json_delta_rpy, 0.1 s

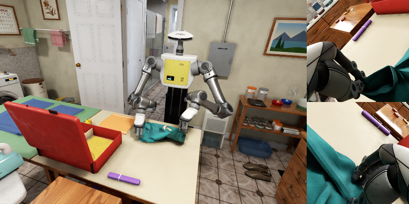R 637 -117 845, 0 0 -100, 99 13 0, 32, tips 15 26 134, 26 74 135, 7 75 135, -11 44 71. L 637 162 953, 8 -3 -100, -92 39 -9, 0, tips 19 -54 131, 29 -60 137, 5 -42 130, -11 -51 131. Base. Camera 1495 225 1497, -88 -27 -40, -31 95 4

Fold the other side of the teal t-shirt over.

{"right": {"position": {"x": 0.0, "y": 0.3, "z": 0.1}, "grip": 0.26, "thumb": {"thumb_x": 1.8, "thumb_y": 4.1, "thumb_z": 0.7}, "index": {"index_x": 0.4, "index_y": -2.8, "index_z": -0.1}, "middle": {"middle_x": 0.0, "middle_y": -3.2, "middle_z": -0.1}}}
